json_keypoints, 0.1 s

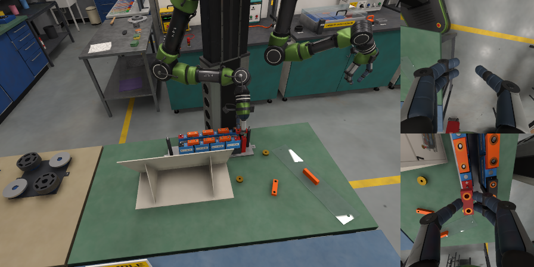R 255 -140 161, 0 -1 -100, -90 44 0, 14, tips 0 -15 145, 12 16 146, -12 16 146. L 337 441 267, 0 0 -100, 31 95 0, 29, tips 0 24 145, 12 -22 146, -12 -22 146. Base. Camera 862 -603 859, -67 28 -69, 45 89 -7
{"right": {"points": [254.6, -139.4, 281.4, 270.4, -147.7, 161.5, 239.5, -132.5, 161.4], "thumb": [0.0, -15.3, 145.1], "index": [11.5, 16.1, 146.3], "middle": [-11.5, 16.5, 146.2]}, "left": {"points": [337.5, 440.9, 386.5, 345.0, 463.8, 266.5, 329.9, 417.3, 266.6], "thumb": [0.0, 23.8, 145.4], "index": [11.5, -22.1, 146.2], "middle": [-11.5, -22.5, 146.3]}, "base": [0.0, 0.0, 0.000]}

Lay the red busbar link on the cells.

{"right": {"points": [251.5, -138.8, 267.2, 260.9, -142.4, 147.2, 242.1, -134.6, 147.2], "thumb": [0.0, -1.0, 139.1], "index": [11.5, 2.4, 140.6], "middle": [-11.5, 3.7, 140.9]}, "left": {"points": [337.5, 440.9, 386.5, 345.1, 463.9, 266.4, 329.9, 417.3, 266.5], "index": [11.5, -22.0, 146.2], "middle": [-11.5, -22.6, 146.2]}, "base": [0.0, 0.1, 0.000]}
